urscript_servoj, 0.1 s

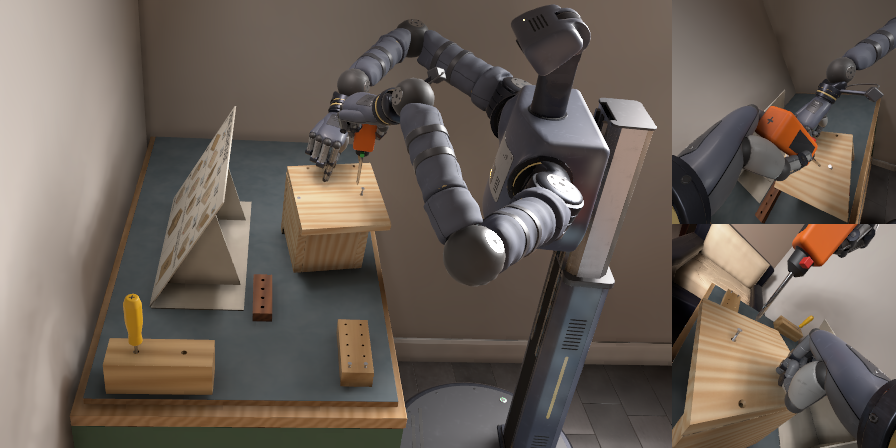R joints 104 45 -100 113 106 -30 -15, 490 -11 212, 18 29 -94, 21 92 32, 0, tips 21 44 80, 17 51 125, 7 43 74, -10 40 66, -22 39 59. L joints 108 59 -69 123 101 -62 41, 427 94 373, 3 -38 -92, -79 56 -26, 29, tips 40 -22 122, 21 -71 126, 6 -61 123, -10 -43 56, -22 -42 51. Torso joints 691. Base. Camera 465 1508 1093, 0 -83 -55, -100 -5 8
servoj([1.8160, 0.7890, -1.7508, 1.9800, 1.8417, -0.5207, -0.2632]) # right
rq_move(255) # right
set_thumb([0.021, 0.044, 0.080]) # right
set_index([0.017, 0.051, 0.125]) # right
set_middle([0.007, 0.043, 0.074]) # right
set_ring([-0.010, 0.040, 0.066]) # right
set_little([-0.022, 0.039, 0.059]) # right
servoj([1.8780, 1.0255, -1.2071, 2.1433, 1.7618, -1.0896, 0.7188]) # left
rq_move(178) # left
set_thumb([0.040, -0.022, 0.122]) # left
set_index([0.021, -0.071, 0.126]) # left
set_middle([0.006, -0.061, 0.123]) # left
set_ring([-0.010, -0.043, 0.056]) # left
set_little([-0.022, -0.042, 0.051]) # left
set_torso([0.691])
set_base([0.000, 0.000, 0.0000])

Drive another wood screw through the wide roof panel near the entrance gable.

servoj([1.8036, 0.7842, -1.7607, 1.9708, 1.8381, -0.5235, -0.2720]) # right
set_thumb([0.021, 0.045, 0.080]) # right
set_index([0.016, 0.052, 0.125]) # right
servoj([1.8963, 1.0148, -1.1908, 2.1104, 1.7909, -1.1187, 0.7027]) # left
rq_move(218) # left
set_thumb([0.033, -0.054, 0.112]) # left
set_index([0.021, -0.052, 0.121]) # left
set_middle([0.006, -0.053, 0.119]) # left
set_little([-0.021, -0.041, 0.052]) # left
